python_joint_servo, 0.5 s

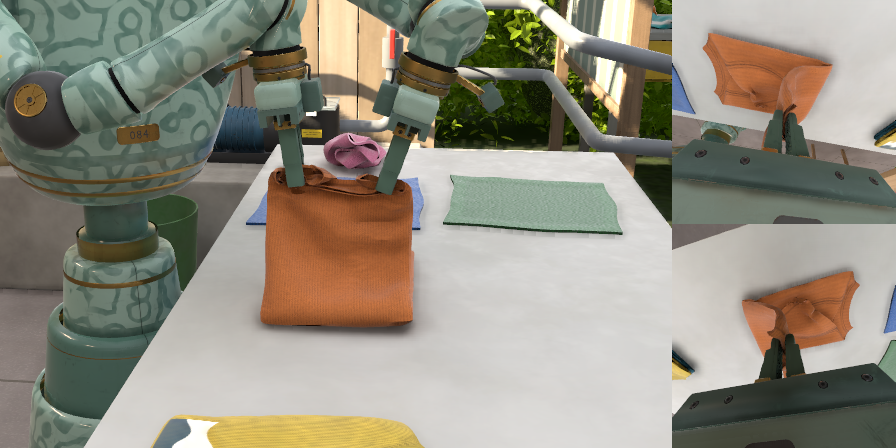R joints 48 -14 -56 88 150 147 134, 390 121 963, 9 11 -99, -82 58 -1, 7. L joints 57 39 -51 92 123 -125 -38, 463 206 961, -18 -25 -95, 81 -58 0, 7. Torso joints 375. Base. Camera 1342 -361 1269, -82 46 -33, 49 87 0
right.servo_j([0.829, -0.247, -0.974, 1.532, 2.610, 2.564, 2.340])
right.gripper.move(0.007)
left.servo_j([1.002, 0.686, -0.895, 1.611, 2.155, -2.176, -0.668])
left.gripper.move(0.007)
torso.move(0.375)
base.move(0.000, 0.000, 0.000)

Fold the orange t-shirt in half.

right.servo_j([0.847, -0.218, -0.917, 1.505, 2.627, 2.543, 2.283])
right.gripper.move(0.005)
left.servo_j([1.052, 0.594, -0.911, 1.491, 2.127, -2.185, -0.689])
left.gripper.move(0.004)
base.move(-0.024, 0.017, 0.001)
